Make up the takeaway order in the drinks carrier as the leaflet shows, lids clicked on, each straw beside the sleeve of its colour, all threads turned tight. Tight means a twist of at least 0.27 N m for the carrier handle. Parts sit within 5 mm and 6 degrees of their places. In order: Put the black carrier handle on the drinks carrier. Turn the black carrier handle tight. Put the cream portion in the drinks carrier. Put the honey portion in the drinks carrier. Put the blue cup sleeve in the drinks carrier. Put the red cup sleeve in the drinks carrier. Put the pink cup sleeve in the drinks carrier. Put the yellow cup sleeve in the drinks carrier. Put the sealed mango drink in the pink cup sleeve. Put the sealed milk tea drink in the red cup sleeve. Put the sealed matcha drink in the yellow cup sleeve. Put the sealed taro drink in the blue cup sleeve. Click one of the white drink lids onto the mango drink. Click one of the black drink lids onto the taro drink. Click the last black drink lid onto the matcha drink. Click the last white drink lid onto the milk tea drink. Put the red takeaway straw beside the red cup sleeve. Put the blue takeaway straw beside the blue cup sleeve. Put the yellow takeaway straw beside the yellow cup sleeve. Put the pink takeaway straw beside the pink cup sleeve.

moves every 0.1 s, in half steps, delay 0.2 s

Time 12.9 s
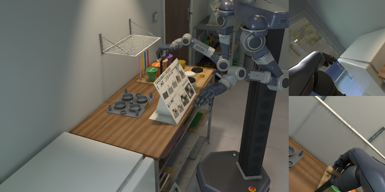C529 R523689736465593513413462531013t516532624i522559625m504560625r487560622l472557610e630690706 L566680551458587473573550547096t515512623i521394624m504394625r487393622l472396602e676677599

hold
hold
hold
Rt500517494m501496498r501497499 B501502499
B505510497
B511521494
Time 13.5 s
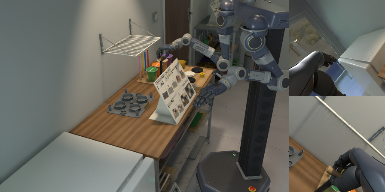C529 R523689737464593513413462531013t516532624i522559625m504560625r487560622l472557610e630690706 L566680551458587473573550547096t515512623i521394624m504394625r487393622l472396602e676677599

B516531490
B520540487
B524547486
B527552484
B528555483
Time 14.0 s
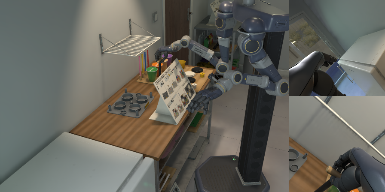C529 R520689725465593514414462534013t516532624i522559625m505560625r488560622l472557610e625690693 L555680538457587474574550545096t515512623i521394624m504394625r487393622l472396602e668677585

B528556482
B528555483
B527551484
B524546486
B520539488
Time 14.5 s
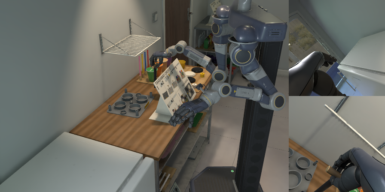C529 R510689702466593517416462540013t516532624i522559625m505560625r488560622l472557610e614690664 L533680513456587477577550540096t515512623i521394624m504394625r487393622l472396602e650677553

B515530490
B510520493
B504510497
hold
hold
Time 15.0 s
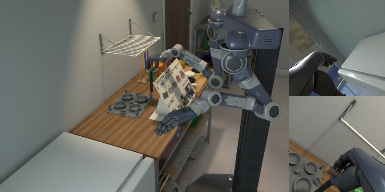C529 R504689689467593518418462543013t516532624i522559625m505560625r488560622l472557610e605690645 L519680499455587479579550537096t515512623i521394624m504394625r487393622l472396602e636677533

hold
hold
hold
hold
hold
